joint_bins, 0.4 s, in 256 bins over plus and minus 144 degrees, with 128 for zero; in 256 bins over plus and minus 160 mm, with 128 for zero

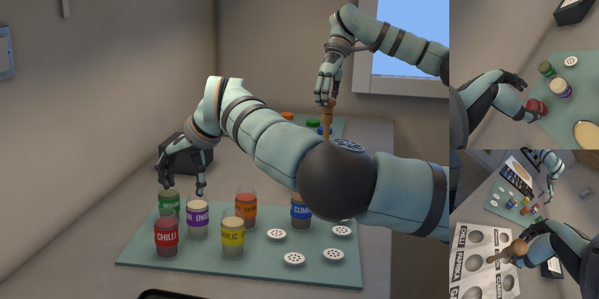R joints 102 61 -57 53 159 -115 -22, 624 -256 198, 0 1 -100, 11 99 1, 38, tips 13 14 105, 20 64 105, 5 65 106. L joints 107 63 -79 76 101 -76 62, 696 240 138, 0 0 -100, -100 0 0, 55, tips 12 -5 104, 20 -73 106, 5 -73 105. Torso joints 157. Base. Camera 162 933 530, 51 -79 -35, -84 -54 -1

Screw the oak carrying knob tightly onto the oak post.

123 133 132 141 114 142 142 56 128 131 128 128 126 128 128 124 128 128 128 128 128 128 128 128 174 128 128 128 128 128 128 128 128 128 129 128 128 128
